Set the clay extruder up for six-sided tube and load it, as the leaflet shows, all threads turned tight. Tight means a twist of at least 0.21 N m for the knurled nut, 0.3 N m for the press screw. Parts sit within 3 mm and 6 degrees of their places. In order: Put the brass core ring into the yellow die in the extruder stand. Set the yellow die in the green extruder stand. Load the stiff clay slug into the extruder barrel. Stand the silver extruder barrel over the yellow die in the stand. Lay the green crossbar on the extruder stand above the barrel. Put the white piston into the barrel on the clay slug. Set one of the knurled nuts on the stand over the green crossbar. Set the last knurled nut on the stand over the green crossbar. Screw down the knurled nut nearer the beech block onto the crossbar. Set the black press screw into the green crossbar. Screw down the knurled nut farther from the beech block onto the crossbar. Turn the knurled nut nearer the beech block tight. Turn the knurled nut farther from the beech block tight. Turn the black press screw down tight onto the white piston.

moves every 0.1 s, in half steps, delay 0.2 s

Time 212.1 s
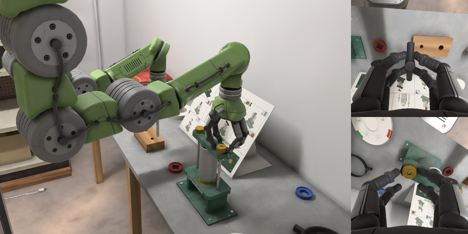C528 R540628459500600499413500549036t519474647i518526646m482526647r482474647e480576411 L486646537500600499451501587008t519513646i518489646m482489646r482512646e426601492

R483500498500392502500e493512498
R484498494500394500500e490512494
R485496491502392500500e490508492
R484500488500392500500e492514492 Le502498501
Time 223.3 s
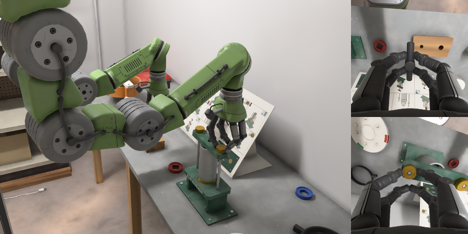C528 R541628458501600500431501573023t519481646i518520646m482505641r482494642e482588412 L486646537500600499451501587008t519513646i518489646m482489646r482512646e426601492

R498496500
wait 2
Rt500526488i500463480m500480488r500520488
Rt499533482i500455471m500472480r500529480
Ri500454470m500471479r500529479
R500494500t500535481i500453470m500471479r500530479
R500492498500512500500
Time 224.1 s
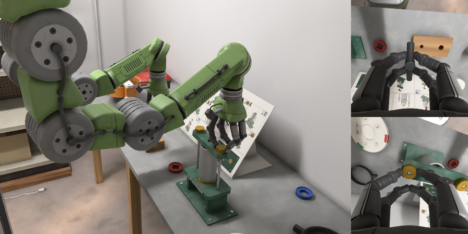C528 R541628458500600500431501573022t519481646i518519646m482504641r482494641e482588412 L486646537500600499451501587008t519513646i518489646m482489646r482512646e426601492

R501492498500528500500e504492501
R503494495500538500500e504490501
R502492493500540500500
R500492494500542500500
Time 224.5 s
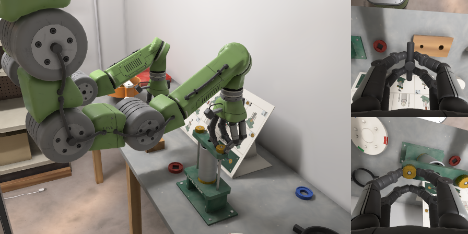C528 R541628457500600500439500579022t519481646i518519646m482504641r482494641e482588412 L486647537500600499451501587008t519513646i518489646m482489646r482512646e426601492

R501494496500542500500e504496501
R500494494500542500500 Le504504501
R500492494500542500500e504496499
R500492494500542500500e502492501
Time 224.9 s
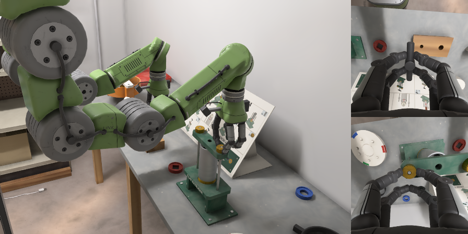C528 R542628456500600500466500594022t519481646i518519646m482504641r482494641e482588411 L486646537500600499451501587008t519513646i518489646m482489646r482512646e426601491

R499494494500540500500e502494501
R499494494500540500500
R499492494500542500500e502496501
R499492494500542500500e502492500
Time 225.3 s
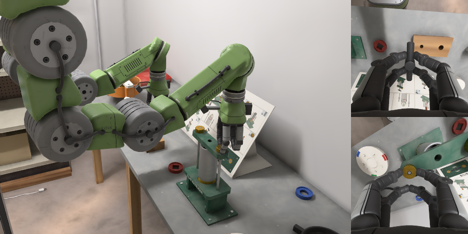C528 R542628455500600500496500600022t519481646i518519646m482504641r482494641e482588411 L486646537500600499451501587008t519513646i518489646m482489646r482512646e426601492

R499494494500542500500e502494500
R499494496500534500500
hold
hold
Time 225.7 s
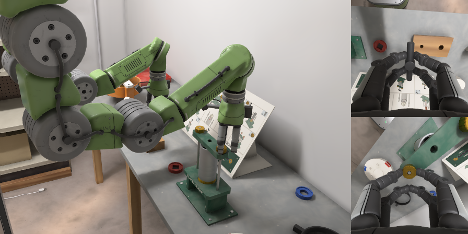C528 R542628453500600499527501596022t519481646i518519646m482504641r482494641e482588410 L486646537500600499451501587008t519513646i518489646m482489646r482512646e426601491

R500494500
hold
R500494498502510500500
R497494497502524500500e501494498 Le502502501
R497494497500526500500
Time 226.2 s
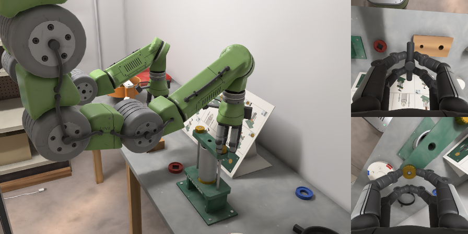C528 R542628453500600499533501594022t518481646i518519646m482504641r482494641e482588410 L486646537500600499451501587008t519513646i518489646m482489646r482512646e426601492

R500494498500516500500
hold
hold
Rt500527487i500462480m500477486r500524486
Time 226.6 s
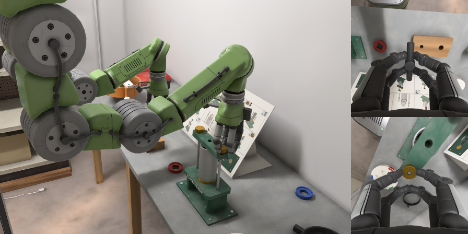C528 R541628453500600499546500589022t518481646i518519646m482504641r482494641e481588409 L486646537500600499451501587008t519513646i518489646m482489646r482512646e426601492

R500494500500500500500t500510497i500486495m500492496r500509496
Rt500499500i500501500m500500501r500500501
Ri500501500m500501500r500499500
Rt500499499i500502499m500501499r500499499
R498494499t500502499i500499500m500499499r500501499
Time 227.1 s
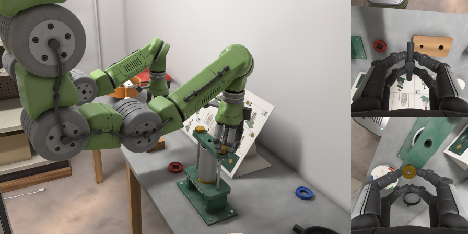C528 R541628453501600499546500589026t518478647i518520647m482506642r482493643e481588410 L486646537500600499451501587008t519513646i518489646m482489646r482512646e426601492

R498480499t500499499i500502500m500501499r500499499
R495464503500498502500t501495499i500506500m500513502r500489502
R487454520500492502500t501495500i500505500m500516504r500486503
R478452541500482500500t500498501m500515505r500486504
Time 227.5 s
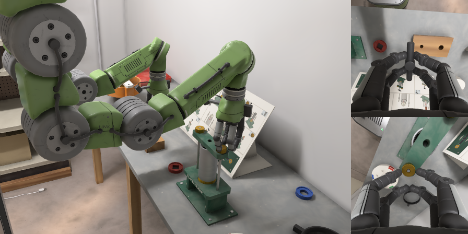C528 R542625453500600499546500589028t518477646i518521647m482507641r482492642e482587410 L486646537500600499451501587008t519513646i518489646m482489646r482512646e426601492

R470464559500474500500m500510503r500490503
R463480574500470500500t500501500
R460496578500468500500m500503501
R462510576502468500500
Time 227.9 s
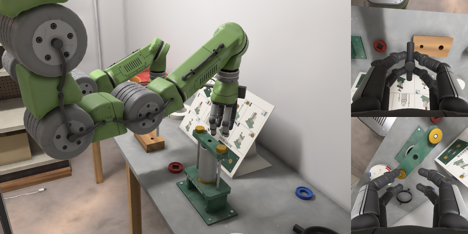C528 R537616463500600499532501595036t518474647i518526647m482523646r482476646e482579414 L486646537500600499451501587008t519513646i518489646m482489646r482512646e426601492

R466528567502472500500r500499500
R472540553502478500500m500501500
R484544527502488500500
R493540506502496500500
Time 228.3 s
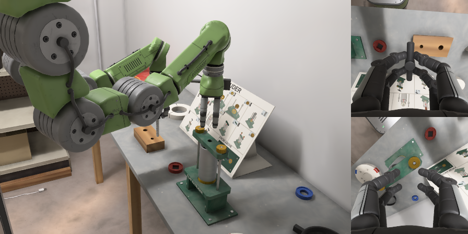C528 R529621480500600499510501599036t518474646i518526647m482526647r482475646e481580423 L486647537500600499451501587008t519513646i518489646m482489646r482512646e426601492

R499524496
hold
hold
hold
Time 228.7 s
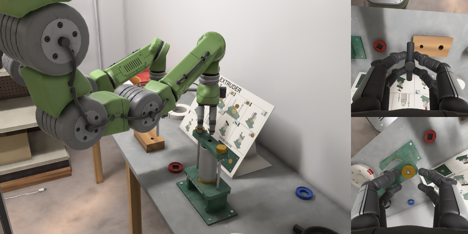C528 R528628482500600500506500600036t518474646i518526647m482526647r482474646e480585425 L486646537500600499451501587008t519513646i518489646m482489646r482512646e426601491

hold
hold
R499500496
hold
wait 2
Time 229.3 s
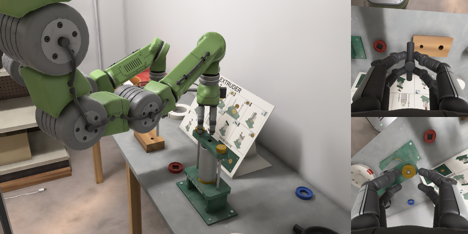C528 R528628482500600500506500600036t518474646i518526647m482526647r482474646e480585424 L486647537500600499451501587008t519513646i518489646m482489646r482512646e426601492

R497500497500498500500
R497502497t500503500i500497500m500497500r500502500
Rt500505500i500495500m500495500r500505500
Ri500495500m500495500
Rt500505500i500495500m500495500r500504500
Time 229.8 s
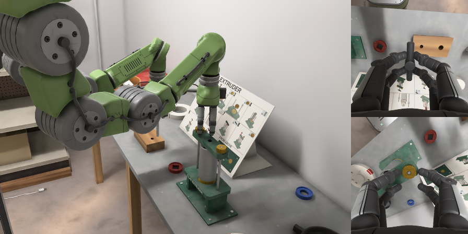C528 R528628482500600500506500600033t518476646i518525647m482525647r482475646e480585424 L486647537500600499451501587008t519513646i518489646m482489646r482512646e426601492

Rt500499500i500495500m500495500r500504500
Rt500499500i500499500m500495500r500504500
Rm500495500r500504500
Ri500500499m500495500r500504500
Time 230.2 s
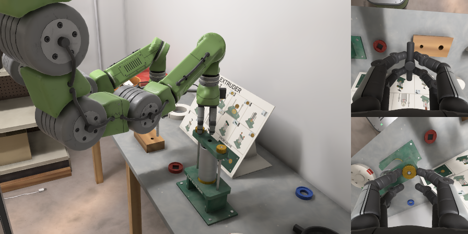C528 R528628482500600500506500600027t518478647i518521647m482519647r482480646e480585424 L486646537500600499451501587008t519513646i518489646m482489646r482512646e426601492

Rm500495500r500504500
Rm500495500r500504500
Rm500495500r500504500
Rm500495500r500504500
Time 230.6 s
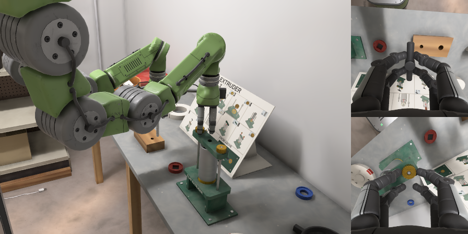C528 R528628482500600500506500600028t518477647i518522647m482513647r482485646e480585424 L486647537500600499451501587008t519513646i518489646m482489646r482512646e426601492

Rm500495500r500505500
Rm500495500r500505500
Rm500495500r500505500
Rr500505500 Lt500483491i500521490
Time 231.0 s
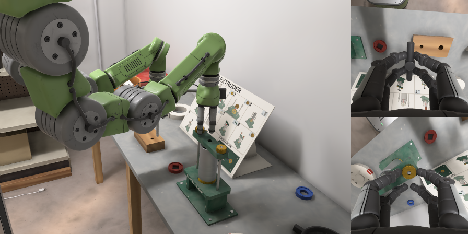C528 R528628482500600500506500600029t518477647i518522647m482508647r482490646e480586424 L486647537500600499451501587008t519513646i518489646m482489646r482512646e426601491

Rt500506498i500492498m500492496r500507497
Rt500519492i500474489m500474484r500525485
Rt500530485i500459476m500461469r500538471
Rt500532482i500455471m500458464r500541466
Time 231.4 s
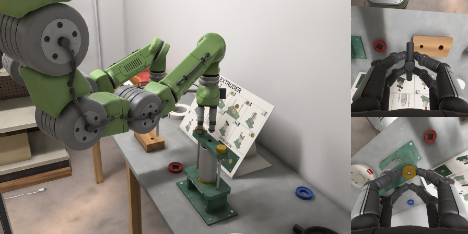C528 R528628482500600500506500600026t518479646i518521646m482505647r482493647e480586424 L486647537500600499451501587008t519512645i518489646m482489646r482512646e426601492

Rt500532483i500456472m500458465r500541467
R497494497
R497494497500502500500m500459466r500540468
R499494496500514500500
R499494494500524500500
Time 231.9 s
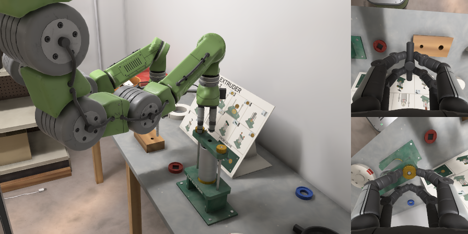C528 R528628482500600500506500600022t519481645i518519646m482504645r482495645e480586424 L486647537500600499451501587008t519512645i518489646m482489646r482512646e426601491

R498494492500528500500
R498494492500528500500
R497494495500518500500
hold
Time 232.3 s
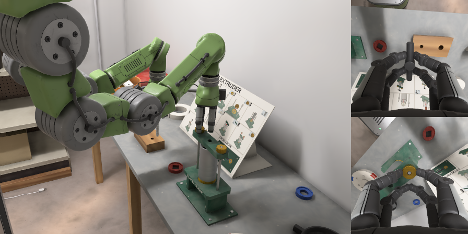C528 R527628481500600499521500598022t518481645i518519646m482504645r482495645e480586424 L486646537500600499451501587008t519512645i518489646m482489646r482512646e426601491

hold
R497494495502518501500
R496494493502534501500
R496494491500540500500
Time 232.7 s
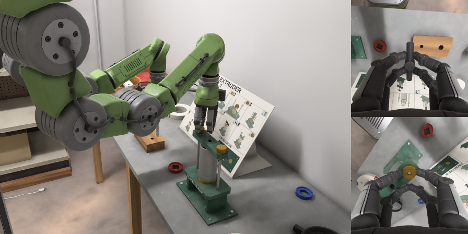C528 R527628481501600499528501596022t518481645i518519646m482504645r482495645e480587424 L486647537500600499451501587008t519512645i518489646m482489646r482512646e426601491

R496494493500538500500
R497494495500524500500 Li500522489
hold
hold
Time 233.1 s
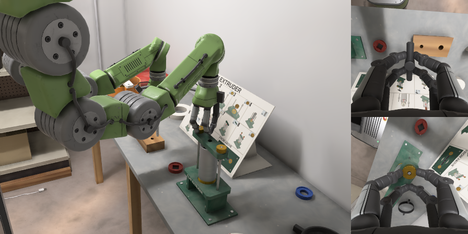C528 R527628480500600500553500585022t518481645i518519646m482504645r482495645e479589423 L486647537500600499451501587008t519512645i518489646m482489646r482512646e426601491

R497494495500514502500
R496494493500528502500e501490498 Le502502501
R496494493502532500500e500494498
R494494493502528500500e500500498
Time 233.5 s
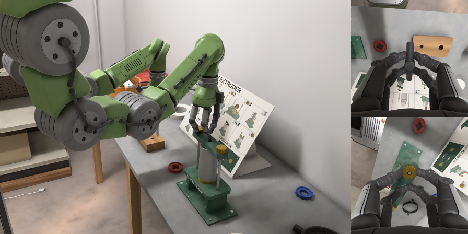C528 R527628479500600499559500581022t518481645i518519646m482504645r482495645e479589423 L486647537500600499451501587008t519512645i518489646m482489646r482512646e426601491

R497494495500518500500
hold
hold
R497496497502510501500
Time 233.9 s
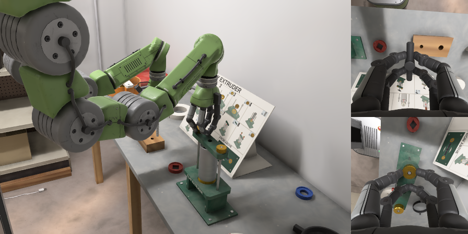C528 R526628479500600500573500568022t518481645i518519646m482504645r482495645e479589422 L486647537500600499451501587008t519512645i518489646m482489646r482512646e426601492

R497496495502520501500e501492498 Le502502501
R497494495500524500500
R495494495500522500500
R497496497500514500500
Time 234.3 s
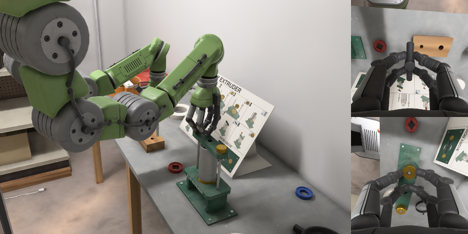C528 R526628479500600500578500563022t517481645i518519646m482504645r482495645e478588422 L486647537500600499451501587008t519512645i518489646m482489646r482512646e426602492

R497496497
Ri499456471
hold
R499496496500504500500t502530484i499455471
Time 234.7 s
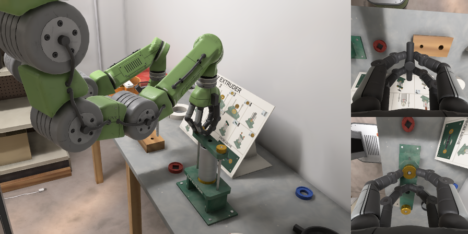C528 R525628478500600499583500555022t517481645i518520646m482504645r482495645e478588422 L486647537500600499451501587008t519512645i518489646m482489646r482512646e426602492

R497496497500514500500i499455472
R495496495502522500500i499455471
R497496495502518500500i499455471
R497496497i499455471
